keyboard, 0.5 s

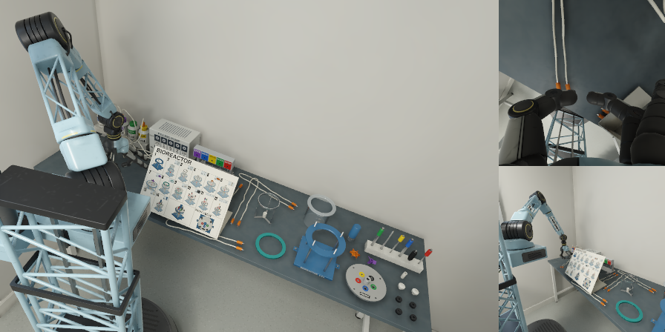R -451 1108 1241, 5 100 2, 96 -5 26, 15, tips 0 -20 158, 30 125 157, 0 18 160, -30 124 158. Base. Camera 2015, 11 62 78, 98 -17 0

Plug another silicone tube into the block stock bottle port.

> a9 f14 s6 e6 l1 x1
